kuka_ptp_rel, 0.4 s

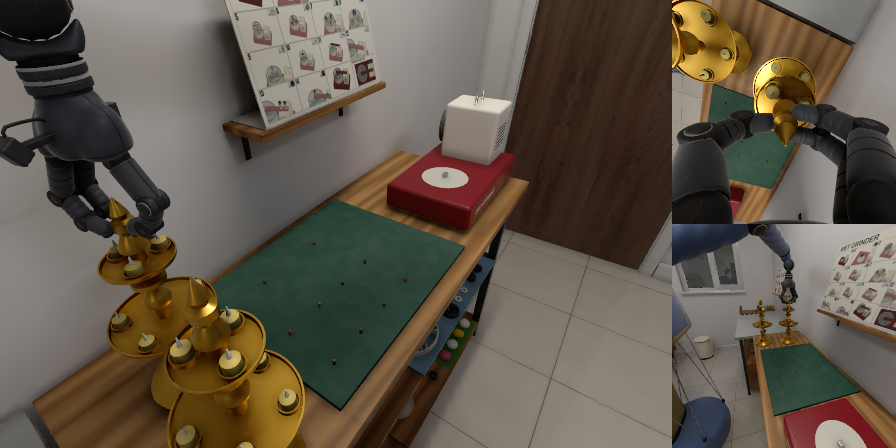R joints 112 12 -107 76 -84 24 139, 875 19 1107, 0 1 -100, 98 22 0, 18, tips 0 -22 158, 15 18 159, -15 19 159. Torso joints 684. Base. Camera 421 186 1373, 47 -67 -57, -84 -55 -5

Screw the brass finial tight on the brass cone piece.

PTP_REL {A1 0.27, A2 -0.47, A3 -0.46, A4 -0.38, A5 -0.15, A6 0.48, A7 15.18}
GRIP(3.5)
